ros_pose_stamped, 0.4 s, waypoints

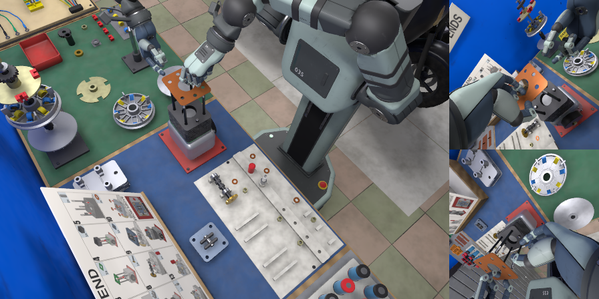R 475 -231 259, 6 99 -14, -1 -14 -99, 14, tips 13 21 105, 13 58 105, 5 36 63, -8 34 56. L 437 -130 271, 0 -5 -100, -100 7 0, 8, tips 14 -24 90, 15 -52 91, 5 -36 56, -8 -34 50. Base. Camera 744 301 880, -34 -35 -88, -76 64 4
right_pose: {position: {x: 0.4754, y: -0.2310, z: 0.2588}, orientation: {x: -0.754, y: 0.023, z: -0.018, w: 0.657}}
right_gripper: {position: 0.0136}
right_thumb: {thumb_x: 0.0127, thumb_y: 0.0209, thumb_z: 0.1047}
right_index: {index_x: 0.0129, index_y: 0.0579, index_z: 0.1053}
right_middle: {middle_x: 0.0049, middle_y: 0.0363, middle_z: 0.0626}
right_ring: {ring_x: -0.0083, ring_y: 0.0338, ring_z: 0.0558}
left_pose: {position: {x: 0.4368, y: -0.1304, z: 0.2706}, orientation: {x: 0.683, y: -0.730, z: 0.019, w: 0.017}}
left_gripper: {position: 0.0076}
left_thumb: {thumb_x: 0.0140, thumb_y: -0.0241, thumb_z: 0.0900}
left_index: {index_x: 0.0153, index_y: -0.0524, index_z: 0.0913}
left_middle: {middle_x: 0.0054, middle_y: -0.0362, middle_z: 0.0564}
left_ring: {ring_x: -0.0082, ring_y: -0.0345, ring_z: 0.0500}
base: {forward: 0.0000, left: 0.0000, turn_left: 0.000}

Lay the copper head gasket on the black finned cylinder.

right_pose: {position: {x: 0.4751, y: -0.2311, z: 0.2588}, orientation: {x: -0.754, y: 0.023, z: -0.018, w: 0.657}}
right_gripper: {position: 0.0137}
right_thumb: {thumb_x: 0.0128, thumb_y: 0.0203, thumb_z: 0.1047}
right_index: {index_x: 0.0126, index_y: 0.0582, index_z: 0.1053}
right_middle: {middle_x: 0.0048, middle_y: 0.0365, middle_z: 0.0622}
right_ring: {ring_x: -0.0083, ring_y: 0.0331, ring_z: 0.0552}
left_pose: {position: {x: 0.4363, y: -0.1305, z: 0.2631}, orientation: {x: 0.686, y: -0.727, z: 0.016, w: 0.007}}
left_gripper: {position: 0.0042}
left_thumb: {thumb_x: 0.0141, thumb_y: -0.0256, thumb_z: 0.0888}
left_index: {index_x: 0.0159, index_y: -0.0487, index_z: 0.0895}
left_middle: {middle_x: 0.0053, middle_y: -0.0362, middle_z: 0.0570}
left_ring: {ring_x: -0.0082, ring_y: -0.0345, ring_z: 0.0499}
base: {forward: 0.0001, left: -0.0002, turn_left: 0.000}
